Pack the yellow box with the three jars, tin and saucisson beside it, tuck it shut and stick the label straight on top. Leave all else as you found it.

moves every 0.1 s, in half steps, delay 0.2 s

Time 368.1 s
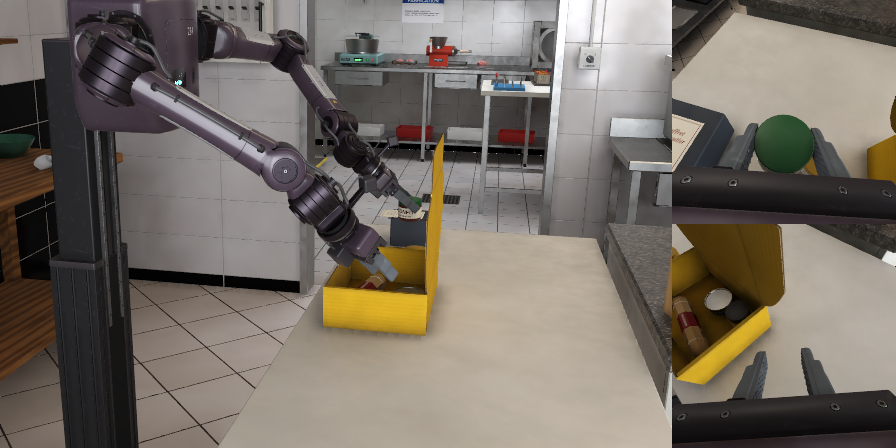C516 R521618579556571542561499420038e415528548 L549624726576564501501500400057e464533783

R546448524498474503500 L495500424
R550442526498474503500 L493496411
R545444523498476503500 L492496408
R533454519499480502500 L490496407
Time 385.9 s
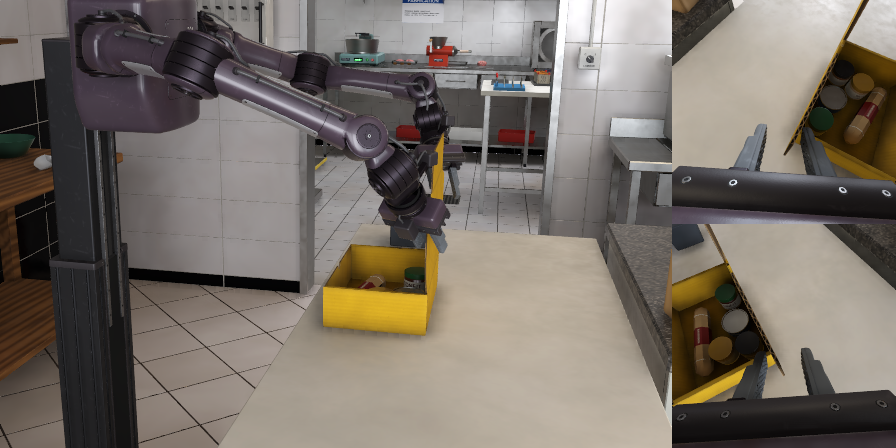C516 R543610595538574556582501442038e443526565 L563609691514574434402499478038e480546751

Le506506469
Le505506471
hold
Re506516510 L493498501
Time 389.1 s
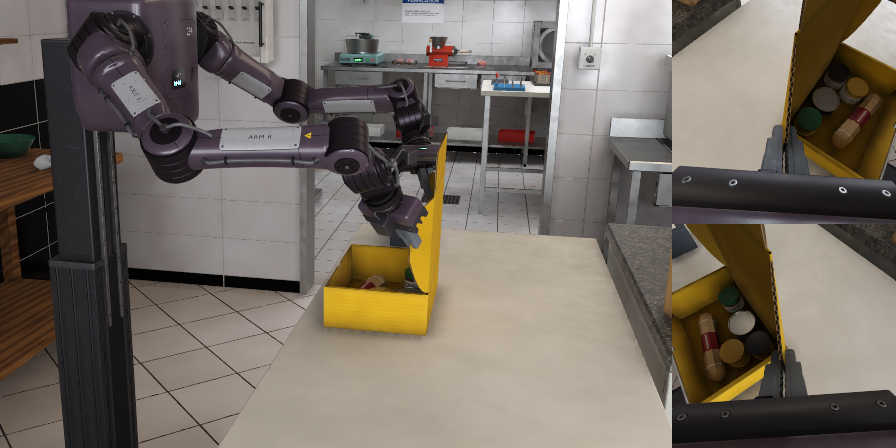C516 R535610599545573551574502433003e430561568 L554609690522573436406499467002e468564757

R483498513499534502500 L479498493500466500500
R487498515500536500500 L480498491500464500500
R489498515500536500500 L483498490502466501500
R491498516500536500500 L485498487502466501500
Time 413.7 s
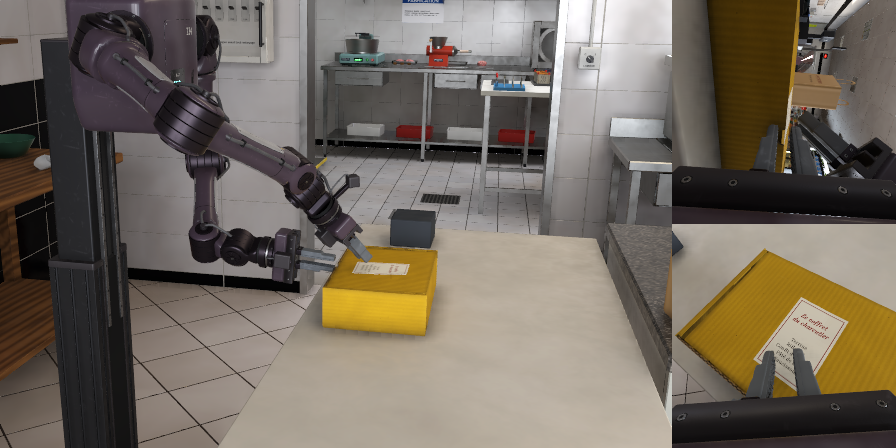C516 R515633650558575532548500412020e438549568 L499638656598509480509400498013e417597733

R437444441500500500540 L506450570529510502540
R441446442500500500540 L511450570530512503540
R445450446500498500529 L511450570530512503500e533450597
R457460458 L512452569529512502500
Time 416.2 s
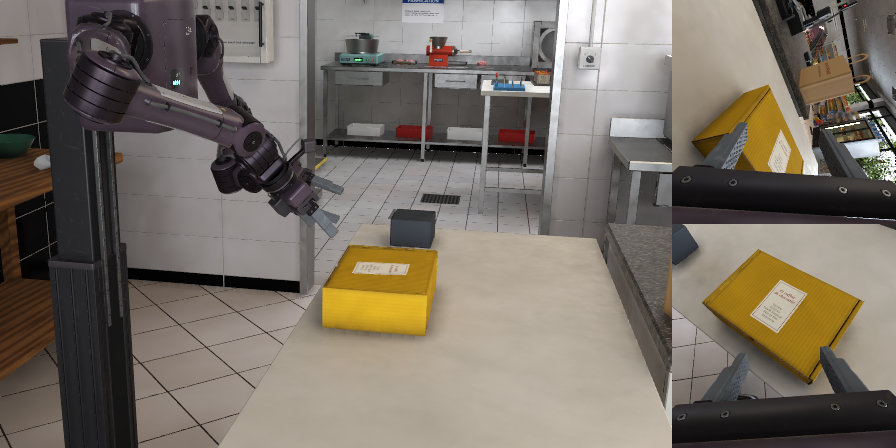C516 R493611628557575532549500413080e410534547 L501615689592526471509413452080e426576780

done
